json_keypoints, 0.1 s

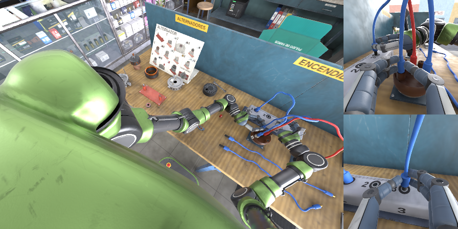R 712 -314 101, 97 15 -21, 18 -98 12, 11, tips 0 -5 144, 12 22 147, -12 24 148. L 607 -217 91, 17 -98 -2, -98 -17 -7, 8, tips 0 14 145, 12 -11 146, -12 -11 146. Base. Camera 85 38 707, 38 29 -88, 61 -79 0
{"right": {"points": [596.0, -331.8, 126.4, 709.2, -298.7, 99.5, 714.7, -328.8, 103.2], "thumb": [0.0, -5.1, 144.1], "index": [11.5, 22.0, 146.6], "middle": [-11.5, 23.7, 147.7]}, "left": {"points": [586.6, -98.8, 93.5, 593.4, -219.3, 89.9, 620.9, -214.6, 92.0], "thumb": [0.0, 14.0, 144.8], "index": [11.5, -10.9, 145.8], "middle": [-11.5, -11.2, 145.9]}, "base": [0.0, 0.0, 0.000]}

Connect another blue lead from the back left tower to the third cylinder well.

{"right": {"points": [595.8, -331.1, 118.7, 709.9, -303.3, 92.0, 713.4, -322.9, 94.4], "thumb": [0.0, 7.3, 137.5], "index": [11.5, 9.8, 142.8], "middle": [-11.5, 7.7, 142.5]}, "left": {"points": [586.7, -98.1, 91.7, 597.5, -217.9, 87.9, 617.2, -214.5, 89.4], "thumb": [0.0, -8.4, 133.3], "index": [11.5, 5.2, 138.6], "middle": [-11.5, 5.2, 138.6]}, "base": [0.0, 0.1, 0.000]}
